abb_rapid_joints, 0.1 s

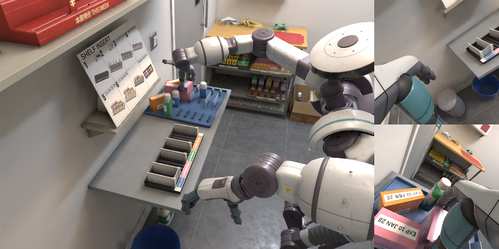R joints 128 44 -107 76 68 -103 126, 851 -444 103, 0 0 -100, -11 -99 0, 81, tips 21 7 153, 30 109 155, 6 110 154. L joints 78 129 -45 135 102 -43 20, 438 506 262, 0 0 -100, -100 0 0, 119, tips 22 14 152, 30 -130 154, 6 -130 154. Torso joints 391. Base. Camera 342 1014 972, 26 -75 -61, -95 -33 0
T_ROB_R: MoveAbsJ [128.4,43.7,-106.7,75.8,68.4,-102.9,125.8], vmax, fine, tool0;
T_ROB_R: g_MoveTo 81.5;
T_ROB_R: Set_thumb [21.4,7.4,153.2];
T_ROB_R: Set_index [29.9,109.0,154.6];
T_ROB_R: Set_middle [5.8,109.6,154.4];
T_ROB_L: MoveAbsJ [77.7,128.8,-45.5,135.1,101.6,-42.6,20.5], vmax, fine, tool0;
T_ROB_L: g_MoveTo 119.0;
T_ROB_L: Set_thumb [21.5,13.7,151.9];
T_ROB_L: Set_index [29.9,-129.7,153.6];
T_ROB_L: Set_middle [5.8,-130.2,154.5];
Set_torso [391.2];
Set_base [0.0,0.0,0.0];

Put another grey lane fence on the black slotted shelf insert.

T_ROB_R: MoveAbsJ [128.3,43.7,-106.7,75.8,68.4,-102.8,125.8], vmax, fine, tool0;
T_ROB_R: g_MoveTo 62.9;
T_ROB_R: Set_thumb [22.3,27.0,152.2];
T_ROB_R: Set_index [29.9,96.3,154.5];
T_ROB_R: Set_middle [5.8,102.2,153.5];
Set_base [0.0,-0.1,0.0];
